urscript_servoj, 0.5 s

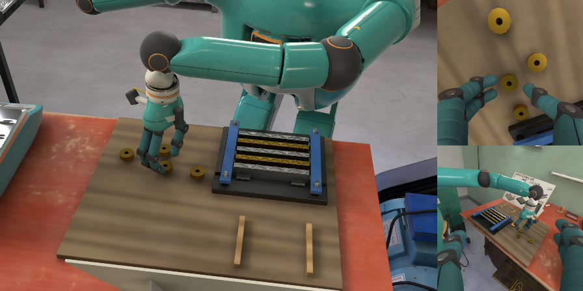R joints 21 66 95 143 -45 86 -88, 247 -266 317, 63 71 -32, 78 -58 23, 126, tips 0 -75 146, 12 74 147, -12 74 147. L joints 122 20 -72 65 -89 94 -122, 535 -102 48, -1 0 -100, -97 22 1, 38, tips 0 28 145, 12 -27 146, -12 -27 147. Torso joints 347. Base. Camera 1238 272 725, -73 -27 -63, -38 93 3
servoj([0.3680, 1.1565, 1.6560, 2.5033, -0.7811, 1.4943, -1.5345]) # right
rq_move(0) # right
set_thumb([0.000, -0.075, 0.146]) # right
set_index([0.012, 0.074, 0.147]) # right
set_middle([-0.012, 0.074, 0.147]) # right
servoj([2.1284, 0.3535, -1.2518, 1.1341, -1.5580, 1.6388, -2.1259]) # left
rq_move(179) # left
set_thumb([0.000, 0.028, 0.145]) # left
set_index([0.012, -0.027, 0.146]) # left
set_middle([-0.012, -0.027, 0.147]) # left
set_torso([0.347])
set_base([0.000, 0.000, 0.0000])

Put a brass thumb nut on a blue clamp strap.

servoj([2.1016, 0.3482, -1.2669, 1.1399, -1.5763, 1.6116, -2.1249]) # left
rq_move(181) # left
set_thumb([0.000, 0.026, 0.145]) # left
set_index([0.012, -0.025, 0.147]) # left
set_middle([-0.012, -0.025, 0.147]) # left
